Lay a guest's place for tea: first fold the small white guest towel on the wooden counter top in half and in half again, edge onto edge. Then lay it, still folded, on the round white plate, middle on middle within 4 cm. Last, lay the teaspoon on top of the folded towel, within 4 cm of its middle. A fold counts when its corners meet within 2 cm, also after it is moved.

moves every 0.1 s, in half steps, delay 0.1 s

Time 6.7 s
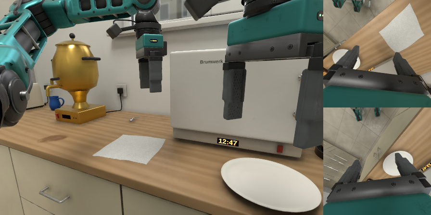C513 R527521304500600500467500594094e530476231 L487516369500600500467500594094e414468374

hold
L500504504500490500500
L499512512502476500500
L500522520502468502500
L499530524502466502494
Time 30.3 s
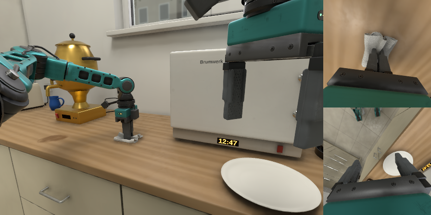C513 R527521304500600500467500594094e530476231 L460571418500600500532500595008e399496382

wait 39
L498500498
L498490498
L500472498
L502454500
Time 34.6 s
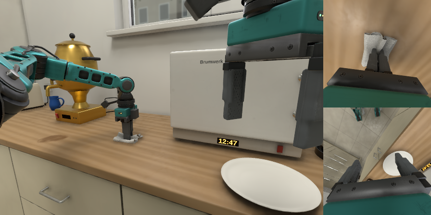C513 R527521304500600500467500594094e530476231 L460570418500600499532501595008e399495381

L500458500
hold
L500496500
hold
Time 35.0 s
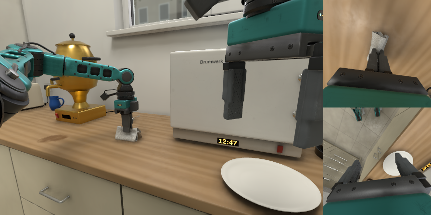C513 R527521304500600500467500594094e530476231 L460563418500600500532500595008e398494381

hold
L507476495500502500500
L518454486500506500500
L540454467500510500500
L565468450500514500500
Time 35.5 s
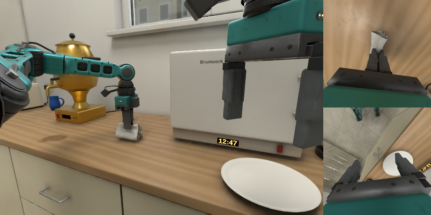C513 R527521304500600500467500594094e530476231 L463557415500600500535500594008e399495382

L578482439500516500500
L580490437500516500500
L580496437500514500500
L582500436500514500500
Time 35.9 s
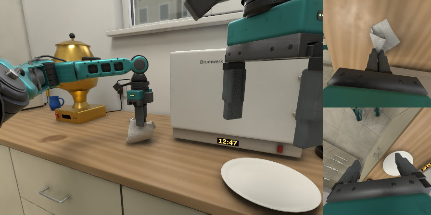C513 R527521304500600500467500594094e530476231 L480553402500600500545500589008e412513387

L582500436500514500500e594572508
L582500436500516500500e591538501
L581500435500516500500e585516498
L581502433498516500500e581498496
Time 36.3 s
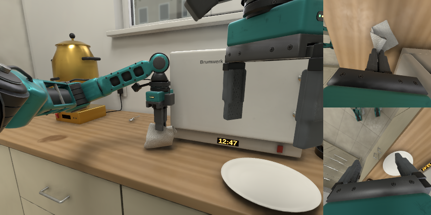C513 R527521304500600500467500594094e530476231 L498552388500600500555500583008e432524388

L582500436500514498500e582492492
L582500436500514498500e582482488
L581500435498516500500e576474485
L581500435498516500500e579468480
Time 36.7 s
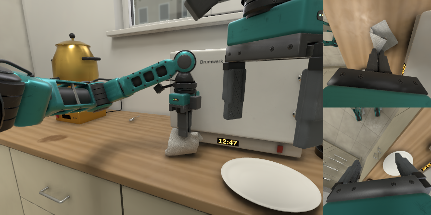C513 R527521304500600500467500594094e530476231 L517553374500600500564500576008e450520386

L581500435500514498500e578476473
L580500437500514498500e579488465
L580502437500516498500
L580506437500516500500
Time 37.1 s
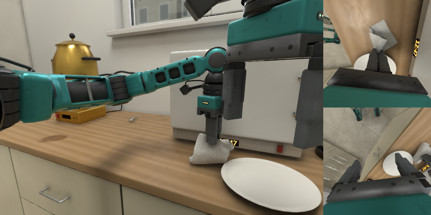C513 R527521304500600500467500594094e530477231 L535553360500600500573500569008e469517378

L580516437500514500500
L576526439500514498500
L563544449500510498500
L545560465
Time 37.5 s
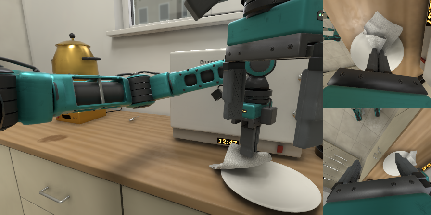C513 R527521304500600500467500594094e530476231 L552557347500600500580500560007e484518366

L524556483
L509540495
L500528500
L498522500
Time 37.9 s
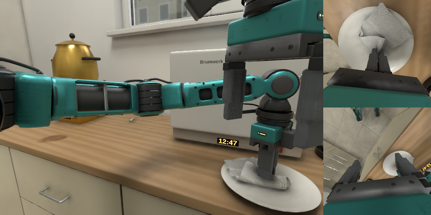C513 R527521304500600500467500594094e530477231 L557567344500600500580500560007e486522363

L498512500500502500500
L500504500
hold
hold
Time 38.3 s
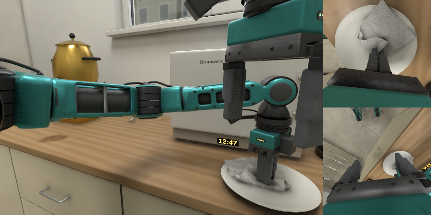C513 R527521304500600500467500594094e530477231 L556569343500600500581500559008e486523363

L498494498500490500500
L497486496500480500500
L497482496500472500500
L495480495500468500500e500486504
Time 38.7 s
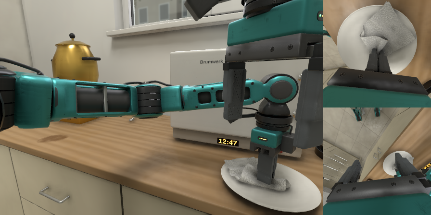C513 R527521304500600500467500594094e530477231 L556567343500600500572500569008e486522363

L497482492500466500500
L497484488498466500500
L498486486498466500500
L500488484500464500500
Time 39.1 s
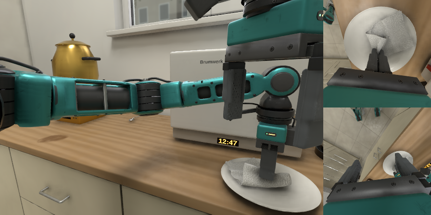C513 R527521304500600500467500594094e530476231 L555563340500600499552500585008e486521363

L500492482500464500500
L502496482500466500500
L502500482500466500500
L502500480500466500500
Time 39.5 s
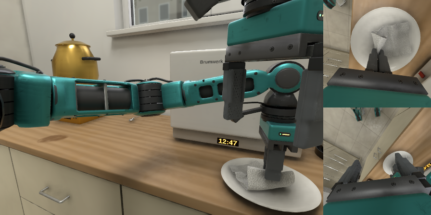C513 R527521304500600500467500594094e530476231 L556562336501600500527500596008e487521362

L502500480500466502500
L502500480500466502500
L502502480500464500500
L502502480500466500500
